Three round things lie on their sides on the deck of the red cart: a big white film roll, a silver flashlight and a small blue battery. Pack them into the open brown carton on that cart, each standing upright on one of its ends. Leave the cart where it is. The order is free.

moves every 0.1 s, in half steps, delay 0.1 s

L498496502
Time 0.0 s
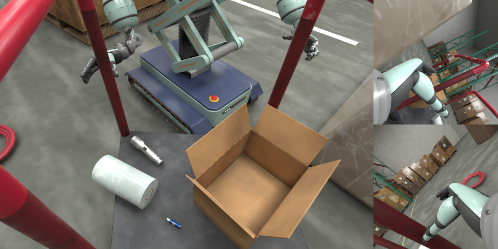C548 R425625419504517402400503496096t515488623i521606624m504606625r487607622e423552504 L608609447420483443443497582096t515512623i521394624m504394625r487393622e602566549

R500502502 L498500502
R498512502e502516496 L498510502e501512482
R498526500e502530498 L498522502e501528484
R500536500e502542498 L498534502e501540484
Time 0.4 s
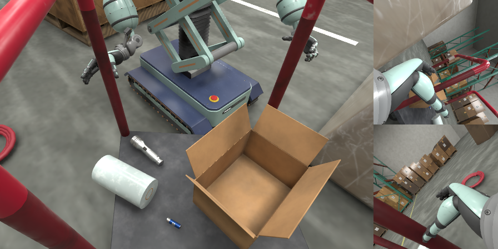C548 R424627419504517402400503496096t515488623i521606624m504606625r487607622e423553504 L607611447420483443443497582096t515512623i521394624m504394625r487393622e602567549

R500544502e504548496 L498542500e499542476
R500552502e506552492 L498550500e498544470
R500550500e506552494 L500548502e498544474
R500542500e504546496 L500540502e499542482
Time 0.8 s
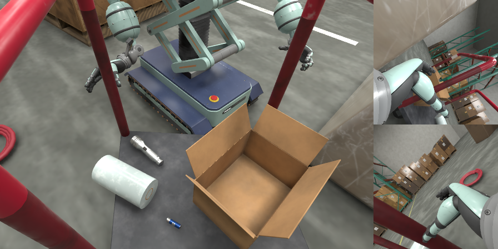C548 R425638419504517402400503496096t515488623i521606624m504606625r487607622e423563503 L607622447420483443443496582096t515512623i521394624m504394625r487393622e601576547

R498540500e502544498 L498536502e501540484
R498542500e502544496 L498538502e501540482
R500540500e502544498 L498536502e501540486
R500538502e500542500 L498534500e501540486
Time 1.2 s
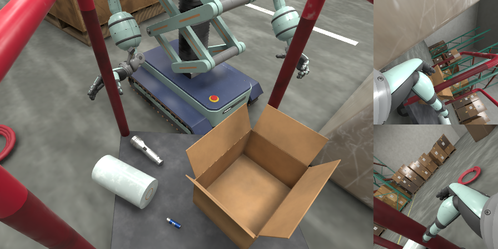C548 R425648418504517402400503496096t515488623i521606624m504606625r487607622e424574503 L607632447420483443443497582096t515512623i521394624m504394625r487393622e601587547

R498538502e500542500 L500536502e501540486
R500540500e502544498 L500538502e499542484
R500542500e502544498 L498540502e499542484
R500538502e500542498 L498536502e501540486
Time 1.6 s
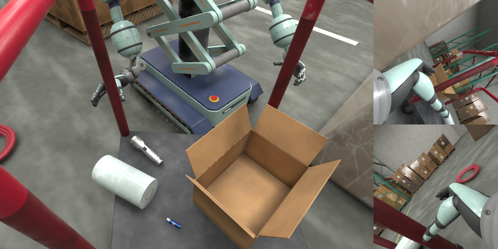C548 R425656419504517402400503496096t515488623i521606624m504606625r487607622e424581503 L608640447420483443443497582096t515512623i521394624m504394625r487393622e601594547

R500538502e500542498 L498536502e501540486
R498538500e500542500 L498534500e501540488
R498530500e498538502 L498526500e502540496
R500518500e496526504 L500516502e502530498
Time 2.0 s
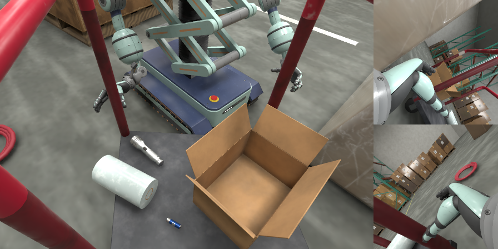C548 R425665419504517402400503496096t515488623i521606624m504606625r487607622e423592504 L607649447420483443443497582096t515512623i521394624m504394625r487393622e602605548

R500506500
hold
hold
hold
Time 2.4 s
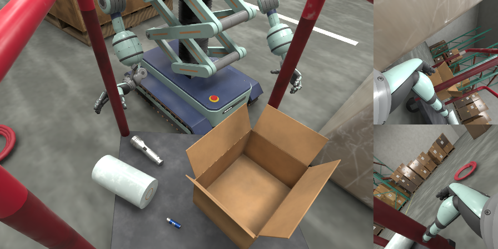C548 R425666419504517402400503496096t515488623i521606624m504606625r487607622e423593504 L608650448420483443443497582096t515512623i521394624m504394625r487393622e602607549

hold
hold
hold
hold
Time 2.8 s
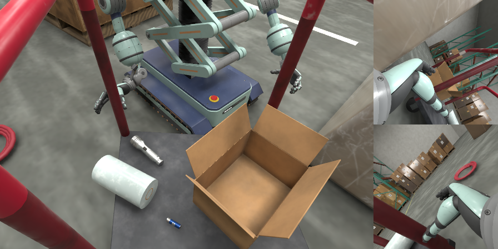C548 R425666419504517402400503496096t515488623i521606624m504606625r487607622e423593504 L607650447420483443443497582096t515512623i521394624m504394625r487393622e602607549

hold
hold
R504498502
R528490508506500504500e492496496
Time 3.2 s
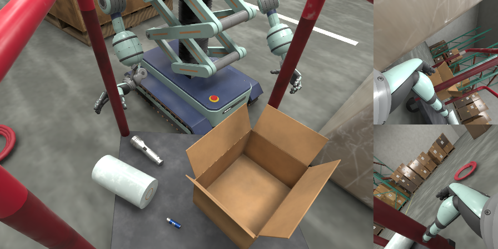C548 R425666419504517402400503496096t515488623i521606624m504606625r487607622e423593504 L607650447420483443443497582096t515512623i521394624m504394625r487393622e602607549

R557482515514500507500e492492502
R587470521521498511500e494492502
R605460522527498516500e502498506
R616454511531496516500e510508499
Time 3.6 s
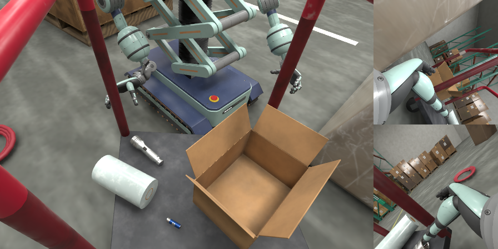C548 R442660423503533405400495496096t515488623i521606624m504606625r487607622e421591505 L607650447420483443443497582096t515512623i521394624m504394625r487393622e602607549

R616450497531492516500e513520481
R610448474529490516500e520532469
R586458467523490513500
R541476478512492507500
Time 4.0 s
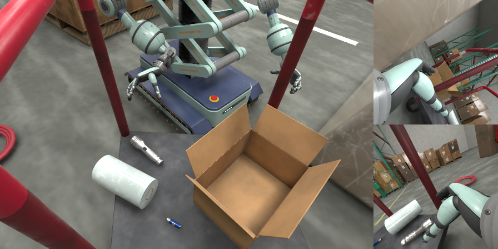C548 R465650419503553415402486488096t515488623i521606624m504606625r487607622e425596501 L607650447420483443443497582096t515512623i521394624m504394625r487393622e602607549

R508494494504496502500
R498500500
hold
R500498496500500502500
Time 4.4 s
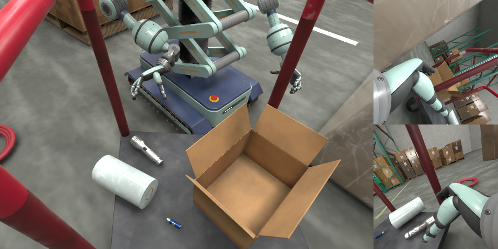C548 R466650419504555416402486486096t515488623i521606624m504606625r487607622e425596501 L607650447420483443443497582096t515512623i521394624m504394625r487393622e602607549

R510486475501498510500
R521470447503494520500
R533454420504492530500
R544442402508490537500e537546416
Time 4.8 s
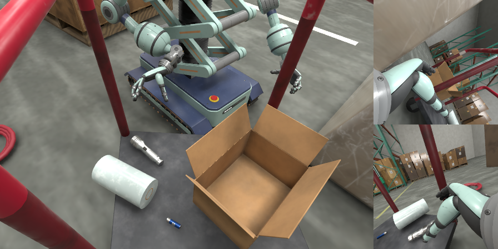C548 R470644408499557418406472482096t515488623i521606624m504606625r487607622e428601494 L608650447420483443443497582096t515512623i521394624m504394625r487393622e602607549

R556436399512490539500e546548405
R564436404514492537500e560546403
R573432410518492535500e581546413
R579432416522492533500e602544428
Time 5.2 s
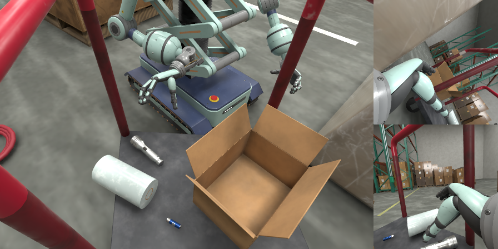C548 R484630386487564424418450472096t515488623i521606624m504606625r487607622e440610475 L607650447420483443443497582096t515512623i521394624m504394625r487393622e602607549

R585436423526492530500e611536424
R590438427530490528500e619524417
R594438427535488524500
R594444429539488518500
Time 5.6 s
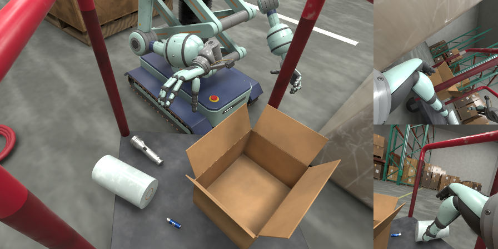C548 R503617370477576439432443454096t515488623i521606624m504606625r487607622e464616458 L608650447420483443443497582096t515512623i521394624m504394625r487393622e602607549

R596454428545484513500
R594468429550480509500
R588494437550478507500
R584520443552478503500
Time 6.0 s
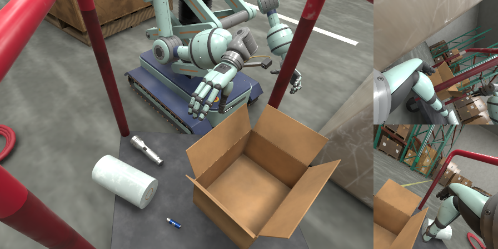C548 R522610357476590463442456431096t515488623i521606624m504606625r487607622e483612443 L607650447420483443443497582096t515512623i521394624m504394625r487393622e602607549

R575548450552478501500
R569570456550476499500
R560594463548474499500
R552610473544474497500
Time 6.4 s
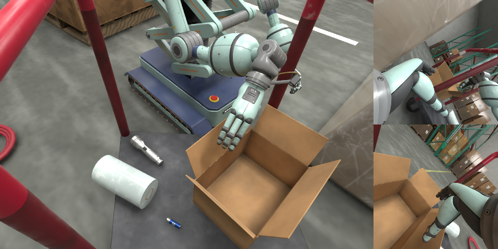C548 R540625347478597500459491409096t515488623i521606624m504606625r487607622e503600429 L607650447420483443443497582096t515512623i521394624m504394625r487393622e602607549

R541618482536478494500
R527614490526482496500
R514600499516488497500
R504582504508494496500
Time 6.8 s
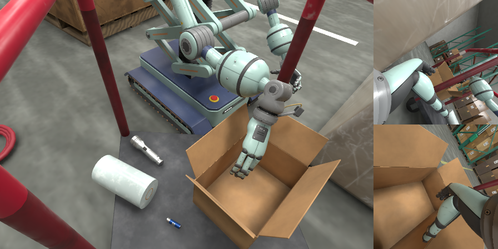C548 R547648344478596519472512405096t515488623i521606624m504606625r487607622e510593423 L607650447420483443443497582096t515512623i521394624m504394625r487393622e602607549

R498564506
R494548506
R494526506
hold
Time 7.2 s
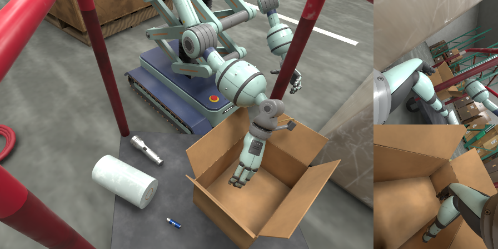C548 R547659344479596520473514405096t515488623i521606624m504606625r487607622e511591423 L608650447420483443443497582096t515512623i521394624m504394625r487393622e602607549

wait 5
R496496504
hold
hold
hold
R492490508
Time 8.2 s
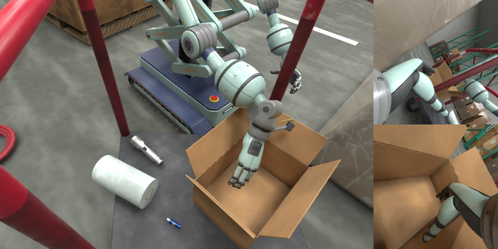C548 R547659344479596520473514405096t515488623i521606624m504606625r487607622e510592423 L607650447420483443443497582096t515512623i521394624m504394625r487393622e602607549

R485486513
R483486517
R483488517
R485492519
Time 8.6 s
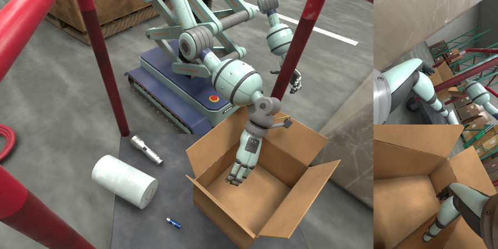C548 R545658346479596520473514405096t515488623i521606624m504606625r487607622e508595426 L607650447420483443443497582096t515512623i521394624m504394625r487393622e602607549

R487496521
R489498523
R492498526
R494498526
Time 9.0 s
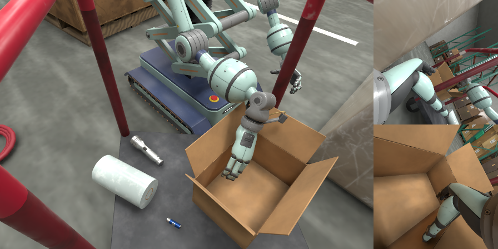C548 R542657351479596520473514405096t515488623i521606624m504606625r487607622e504601431 L607650447420483443443497582096t515512623i521394624m504394625r487393622e602607549

R492496526e494506506
R491496521e492506504
R491498519
hold
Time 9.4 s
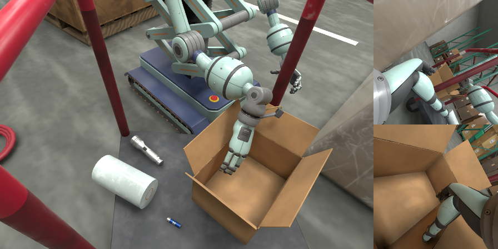C548 R541657356479596520473514405096t516488623i521606624m504606625r487607622e501603434 L607650447420483443443497582096t515512623i521394624m504394625r487393622e602607549

R500498506t499499500
hold
hold
R509474488
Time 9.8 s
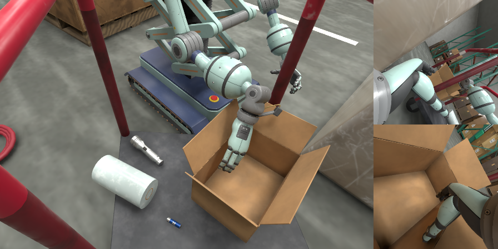C548 R541657357479596520473514405096t515488623i521606624m504606625r487607622e501604435 L607650447420483443443497582096t515512623i521394624m504394625r487393622e602607549

R516446475
R500416464496500500500
R476398461494502498500
R452394465492504496500
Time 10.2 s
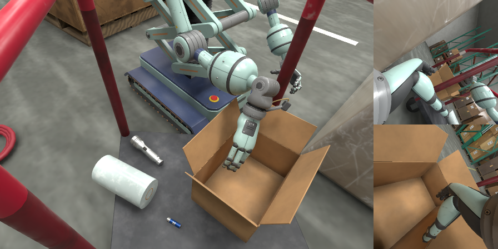C548 R541644351479596518473512405096t515488623i521606624m504606625r487607622e503601431 L608650447420483443443497582096t515512623i521394624m504394625r487393622e602607549

R433398476490504497500e463498476
R417404485486504497500
R408414491484504497500
R396432498482506499500
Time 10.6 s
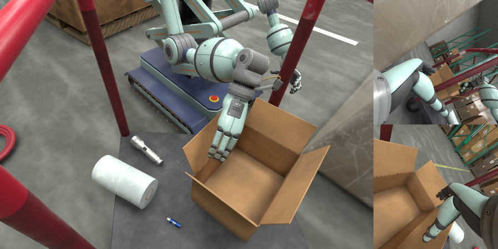C548 R524621345484598509470503405096t515488623i521606624m504606625r487607622e491603427 L607650447420483443443497582096t515512623i521394624m504394625r487393622e602607549

R388454501480506499500e450524527
R382490503476506501500e445534549
R385524505474506502500
R394554502472508504500
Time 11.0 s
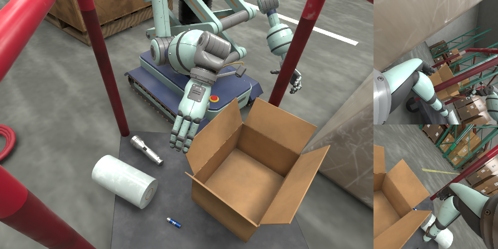C548 R499618345484598492466487407096t515488623i521606624m504606625r487607622e476610437 L607650447420483443443497582096t515512623i521394624m504394625r487393622e602607549

R404572498474508504500
R412586497476506505500
R420590493476506503500
R432592490478506503500
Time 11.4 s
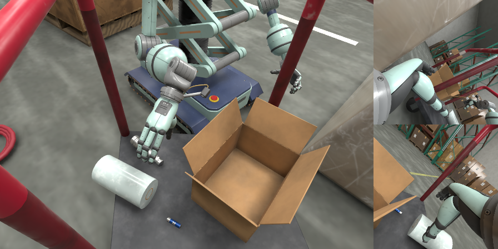C548 R479636343480595475461469413096t515488623i521606624m504606625r487607622e461614452 L607650447420483443443497582096t515512623i521394624m504394625r487393622e602607549

R443588487482506503500
R457576483486508501500
R469562482490508501500
R481548485492506502500
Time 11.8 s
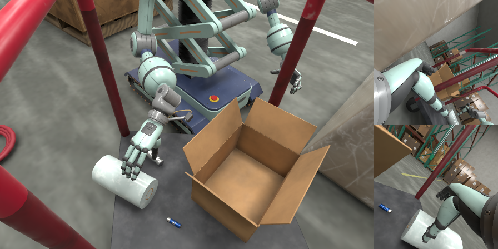C548 R470652340477591466458459419096t515488623i521606624m504606625r487607622e459614455 L607650447420483443443497582096t515512623i521394624m504394625r487393622e602607549

R487536487494504502500
R492520494
hold
hold
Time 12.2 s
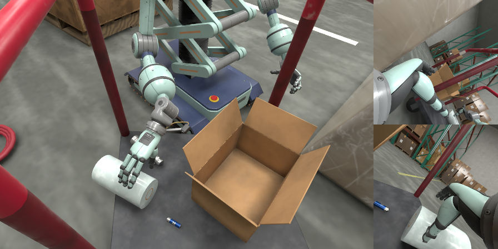C548 R468658337476590463456456421096t515488623i521606624m504606625r487607622e460614453 L607650448420483443443497582096t515512623i521394624m504394625r487393622e602607549

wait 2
Rt500497499i500504498m500502499
Rt499489495i500513493m500508495r500505498
Rt499483490i500519488m500515490r500509495
Rt503481487i500520486m500516489r500518488
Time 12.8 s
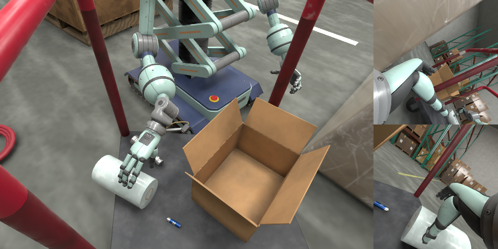C548 R468658337476590463456456421096t515484621i521608623m504609624r487608621e460614453 L607650447420483443443497582096t515512623i521394624m504394625r487393622e602607549

Rt502486488i500514487m500515488r500519486
Rm500511492
Rr500507493
Rt497499499
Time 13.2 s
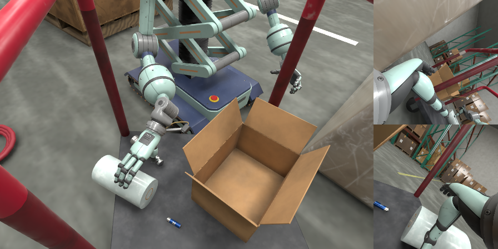C548 R468658337476590464456456421096t516464608i521628608m504628610r487628607e460614453 L607650447420483443443497582096t515512623i521394624m504394625r487393622e602607549

R498504500t499502501i500499502m500498502r500497503
R496524498t499505505i500495505m500493505r500493507
R494542494t501509507i500491507m500494505r500490508
R492550492t500509507i500493505m500494504r500495504
